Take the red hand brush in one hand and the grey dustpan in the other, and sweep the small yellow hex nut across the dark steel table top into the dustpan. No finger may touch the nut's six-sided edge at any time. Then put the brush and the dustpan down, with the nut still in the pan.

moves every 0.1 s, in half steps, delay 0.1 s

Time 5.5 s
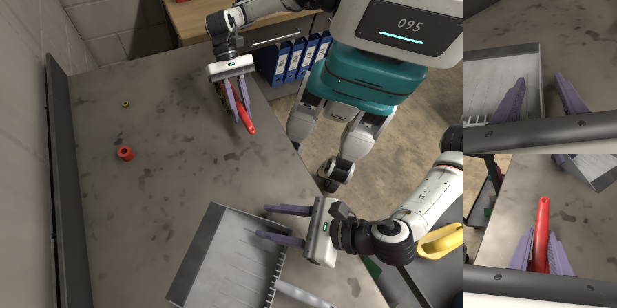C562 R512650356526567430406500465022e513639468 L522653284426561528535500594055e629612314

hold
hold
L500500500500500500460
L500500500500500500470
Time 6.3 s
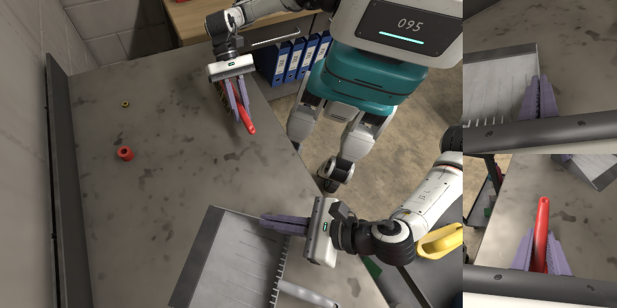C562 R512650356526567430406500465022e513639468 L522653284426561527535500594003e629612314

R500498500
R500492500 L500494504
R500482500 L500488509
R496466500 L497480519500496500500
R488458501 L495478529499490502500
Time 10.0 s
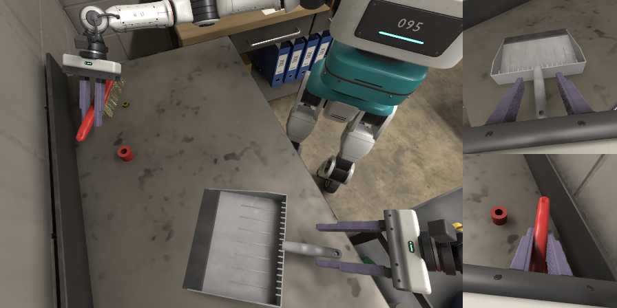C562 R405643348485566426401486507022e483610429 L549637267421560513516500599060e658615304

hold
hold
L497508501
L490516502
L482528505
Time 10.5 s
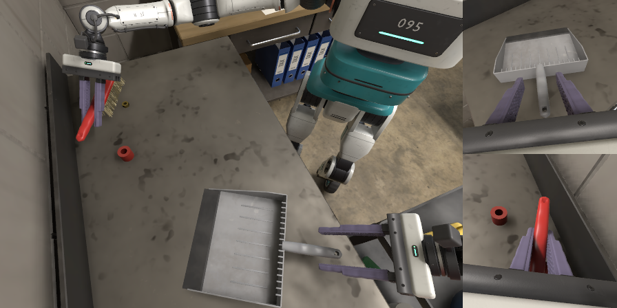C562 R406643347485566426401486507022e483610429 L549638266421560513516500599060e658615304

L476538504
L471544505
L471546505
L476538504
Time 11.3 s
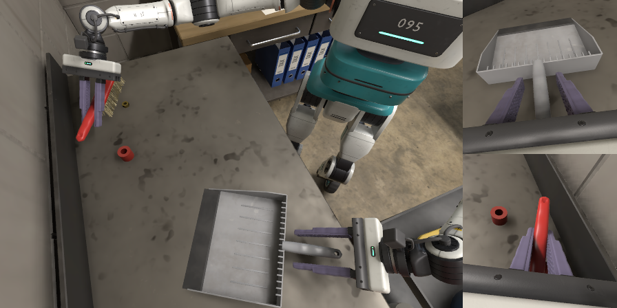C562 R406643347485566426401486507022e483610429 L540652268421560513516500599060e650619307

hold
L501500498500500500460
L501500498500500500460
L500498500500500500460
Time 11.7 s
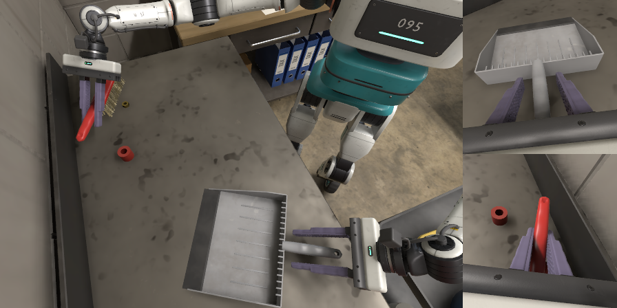C562 R406643347485566426401486507022e483610429 L539653268421560513516500599060e649619308

L501498503500500500460
L502500501500500500465
hold
hold
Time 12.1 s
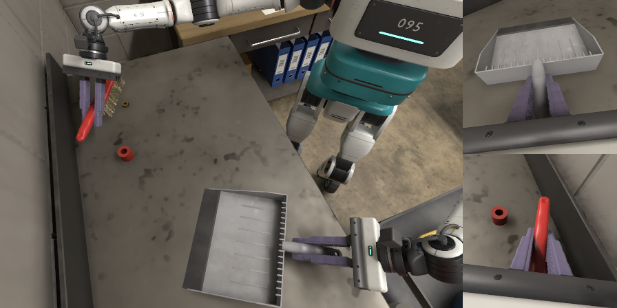C562 R406643347485566426401486507022e483610429 L539653268421560513516500599022e649619308

hold
L500500500
L500494500
L499484502
L496472512
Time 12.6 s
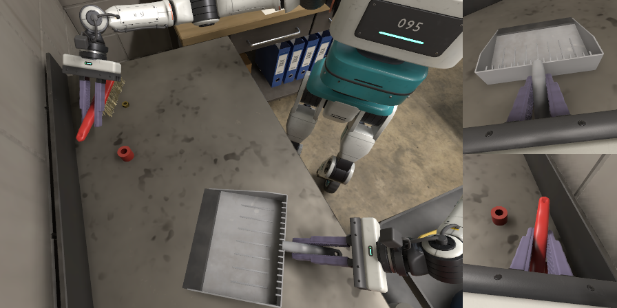C562 R406643347485566426401486507022e483610429 L539652268421561513516500599022e649619308

L492464525
L487466545
L482474563500502504500
L477486578
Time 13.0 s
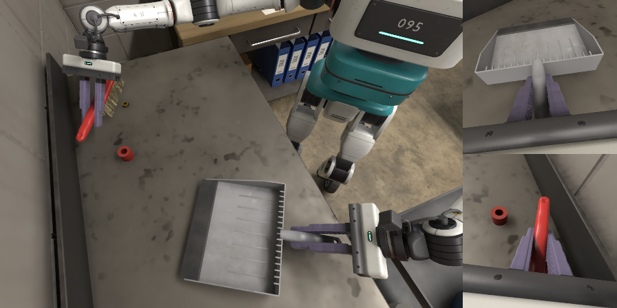C562 R406643347485566426401486507022e483610429 L537646275422561512516500599022e652618307

L474494588501504503500e505524509
L474498594
L474496594503504504500
L474496594
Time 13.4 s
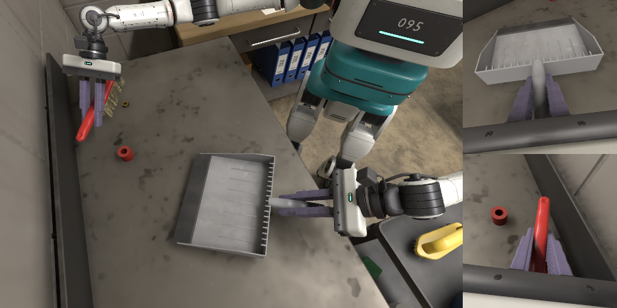C562 R406643347485566426401486507022e483609429 L532645294422561513517501599022e653622308

L472496593502504501500
L472496593502506501500
L474498592
L474498594501504503500
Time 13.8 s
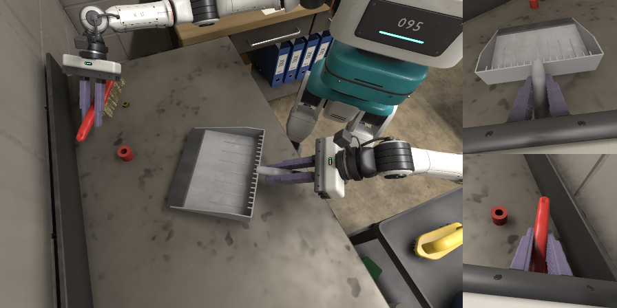C562 R406643347485566426401486507022e483610429 L526645314423561516519500598022e650624310

L474496594
L474496594501504503500
L474498592
L474498592501504503500
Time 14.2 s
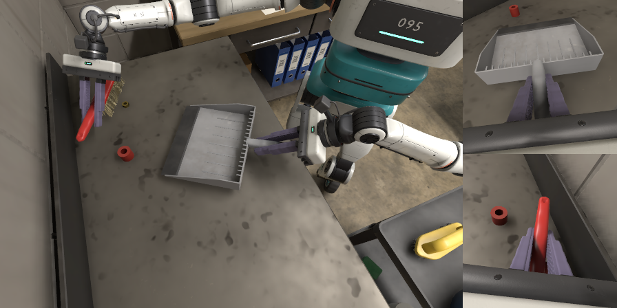C562 R406643347485566426401486507022e483610429 L520645334423561516521500598022e644626313

L474498592
L474500588502504501500
L476504580
L483514561
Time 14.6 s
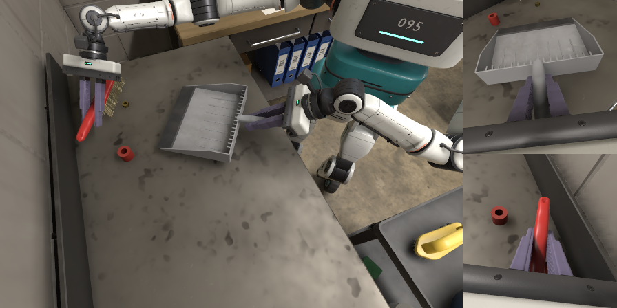C562 R406643347485566426401486507022e483610429 L513646356424562518523500597022e632628320

L490520542501502503500
L495522524
L498524508
L499518502
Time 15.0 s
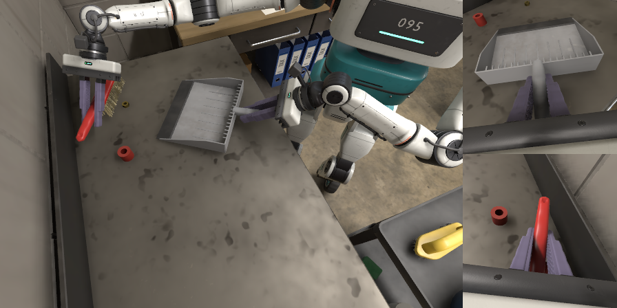C562 R406643347485566426401486507022e483610429 L512650362424562519523499597022e630630322

L501508498
L503504499500500500500
hold
hold
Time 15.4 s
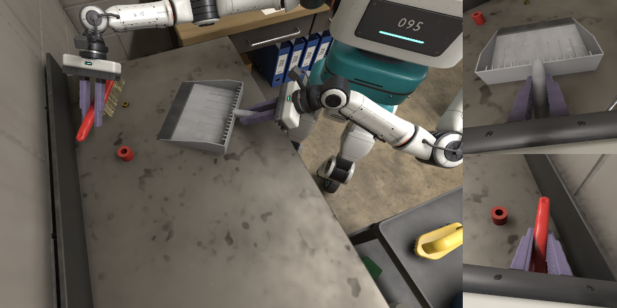C562 R406643347485566426401486507022e483610429 L512652362423561519524500597022e631632323

hold
R502506501
R501516503
R499526502 L500500500
R500534500
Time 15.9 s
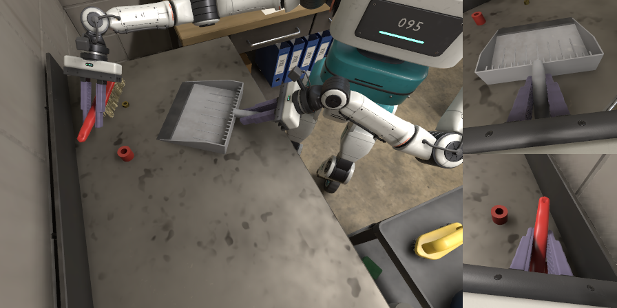C562 R406644348485566426401486507022e483610429 L512652362423561519524500597022e631632323

R507528499
R518518500501502498500
R537508503503502495500e509516540
R555506501502500492500e513512555
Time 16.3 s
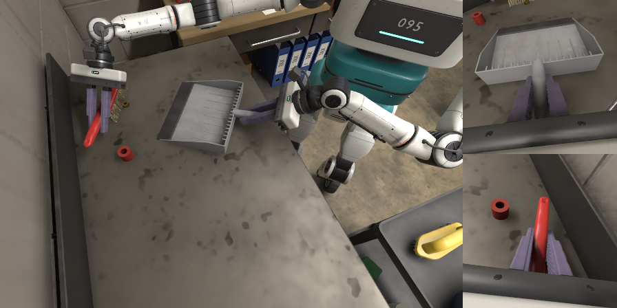C562 R408650347485566427401487508022e484614434 L512652362423561519524500597022e631632323

R568504498500498491500
R576502495498498490500
R578502496498500490500
R576502495498500490500
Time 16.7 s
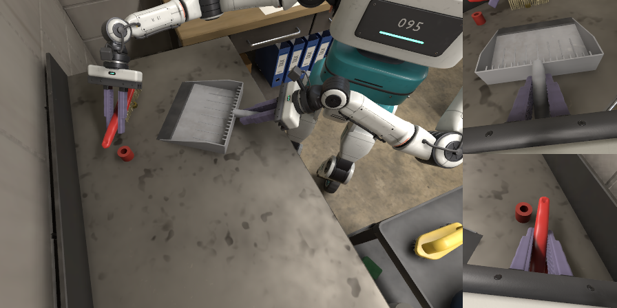C562 R421651347488567427401491508022e486613445 L512652362423561519523500597022e631632323

R576504495498498490500
R573504496498498490500
R566504497499500493500
R561504499500500496500
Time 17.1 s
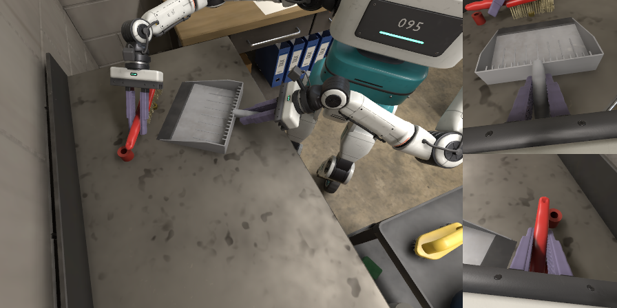C562 R437650346492567426400497508022e489610454 L512652362423561519523500597022e631632323

R555504498
R550504498499500497500
R550502498
R551500496
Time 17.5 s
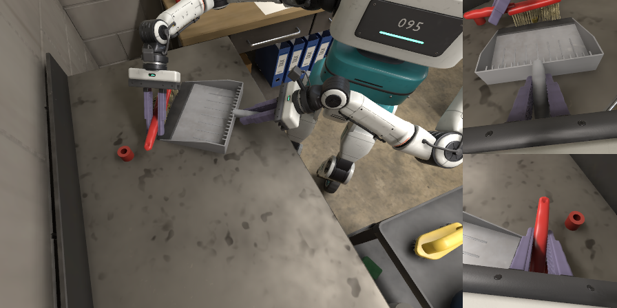C562 R449651345493568427400499508022e492614459 L512652362423561519523500597022e631632323

R551500496
R553504497 L500500500
R553506497
R551506496
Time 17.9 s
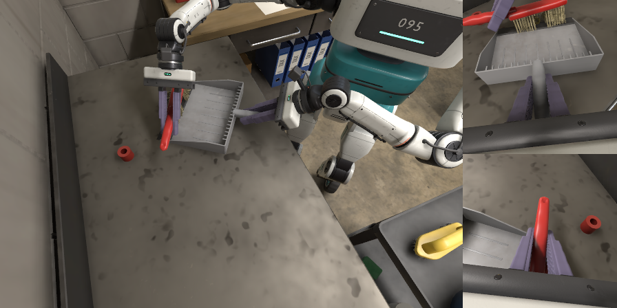C562 R460649344493569428400497507022e494616461 L512652362423561519523500597022e631632323

R551508496
R549506495
R535504497
R514494498
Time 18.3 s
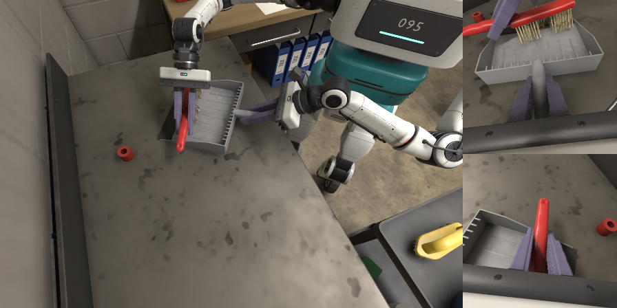C562 R471649344493569428400498508022e496619463 L512652362423561519523500597022e631632323

R491476500
R470464501
R443466503
R420476503
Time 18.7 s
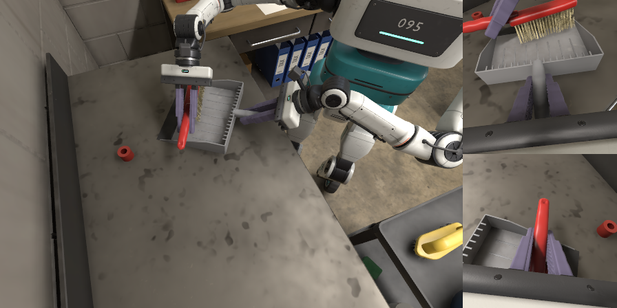C562 R470645344494567426400500508022e496619463 L512652362423561519523500597022e631632323

R406490505
R403500506
R411508505
R424516505
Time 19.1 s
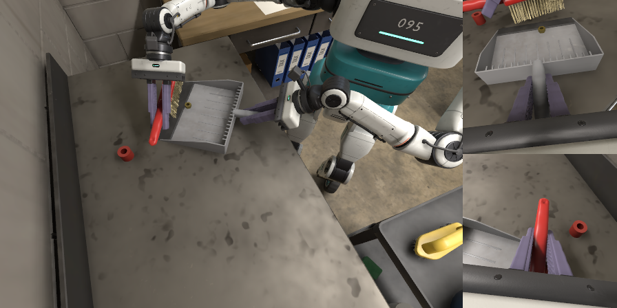C562 R448643345495567426400500508022e490611457 L512652362423561519523500597022e631632323

R446528505
R470534503
R487526503
R497516501
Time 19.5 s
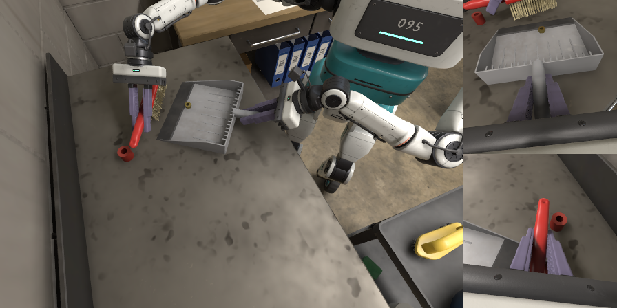C562 R439648346494567426400500508022e488608455 L512652362423561519524500597022e631632323

R500508500
hold
hold
hold
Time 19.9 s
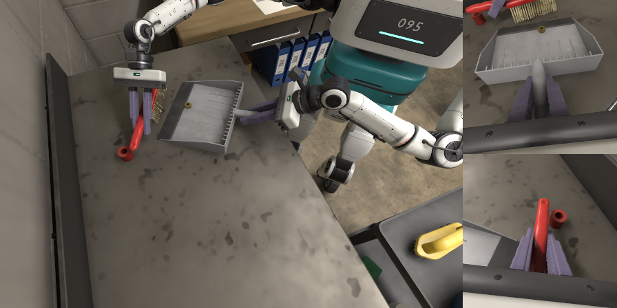C562 R438650345494567426400500508022e488608455 L512652362423561519524500597022e631632323

R511496501500500500500
R522492500498500499500
R538492499498500499500
R553490497497500501500
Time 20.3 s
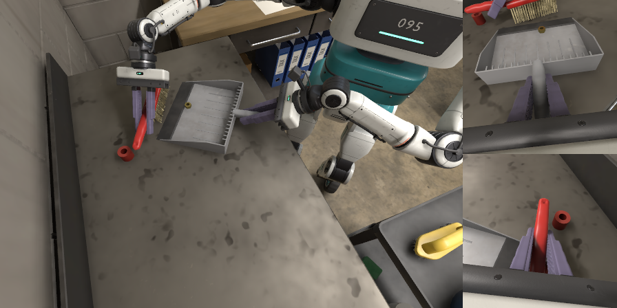C562 R441649345494566425400500509022e489610456 L512652362423561519524500597022e631632323

R562494497
R562496497
R557498497501498498500
R551500496e511508514
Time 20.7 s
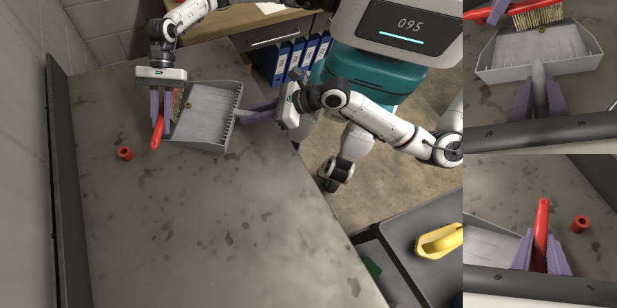C562 R454648345493565424400499509022e494616461 L512652362423561519524500597022e631632323

R546502498e509504513
R544502497e508506511
R544504497e509510509
R544502497e509510509
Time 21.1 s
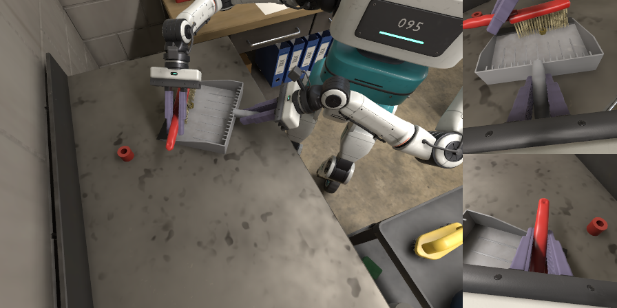C562 R465649344494565424400500508022e496619464 L512652362423561519523500597022e631632323

R541500498e508506511
R537500498e506504510
R521492499e502500505
R502482501e496492500
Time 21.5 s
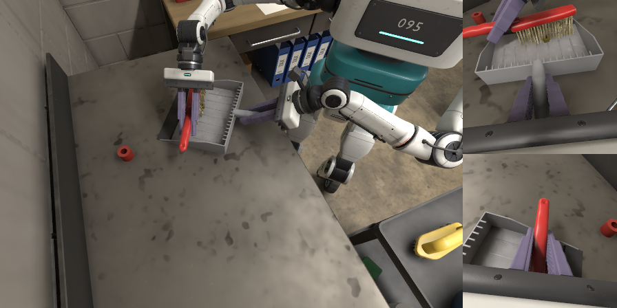C562 R472649343494565424400500508022e498620465 L512652362423561519523500597022e631632323

R479470501
R456466503
R434474503
R417488506
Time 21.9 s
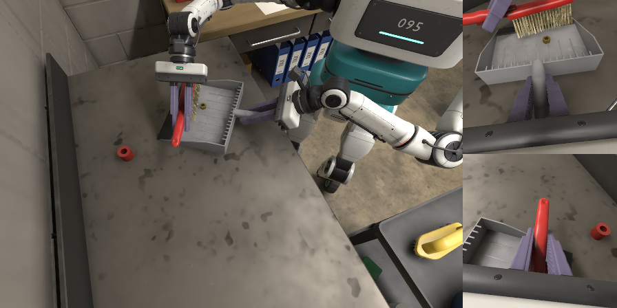C562 R466643344494565424400500508022e496618464 L512652362423561519523500597022e631632323

R408496506
R408502506
R420510505
R433520505
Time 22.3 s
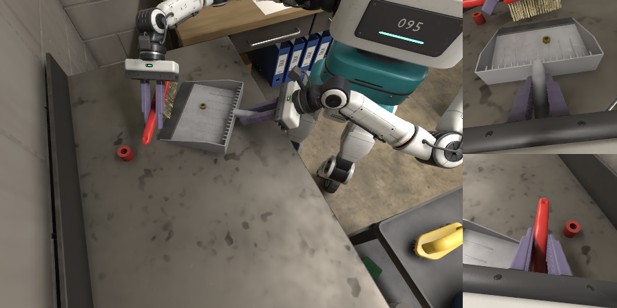C562 R447643345495565424400501507022e491612459 L512652362423561519523500597022e631632323

R455528505
R477530502
R491524500
R497514501
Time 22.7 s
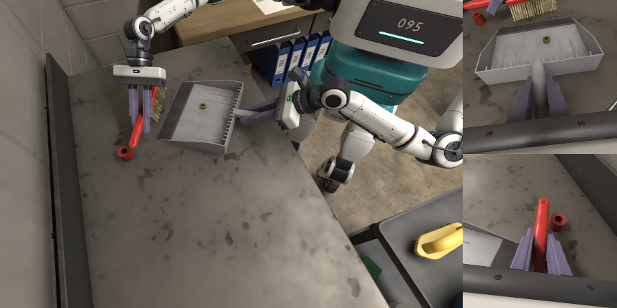C562 R438649345494565424400500508022e489608456 L512652362423561519524500597022e631632323

R499506502
hold
R502500501
hold
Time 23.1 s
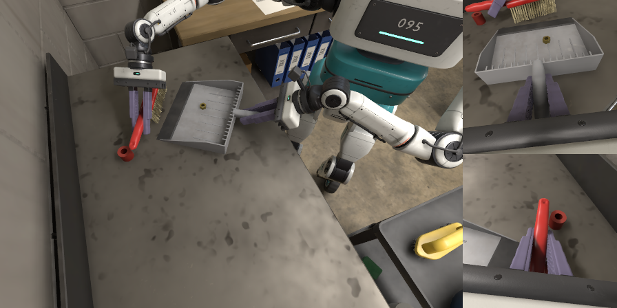C562 R438650345494565424400500508022e489608456 L512652362423561519524500597022e631632323

hold
hold
hold
L502502501500500500500
L502504501501500503500
